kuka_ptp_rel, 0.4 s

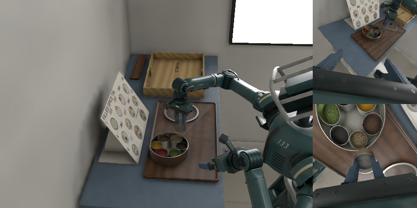R joints 86 67 -73 99 -89 104 -13, 446 -368 125, -1 0 -100, 71 -70 0, 31. L joints 71 48 -29 126 -82 83 11, 388 104 305, 35 -72 -60, -90 -44 0, 110. Torso joints 371. Base. Camera 661 1112 1257, -6 -82 -57, -100 9 -3

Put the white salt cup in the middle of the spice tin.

R: PTP_REL {A1 0.05, A2 -14.25, A3 -1.06, A4 -8.98, A5 -2.96, A6 -0.66, A7 4.83}
R: GRIP(34.4)
L: PTP_REL {A1 0.07, A2 -0.05, A3 -0.03, A4 0.03, A5 -0.02, A6 0.03, A7 0.08}
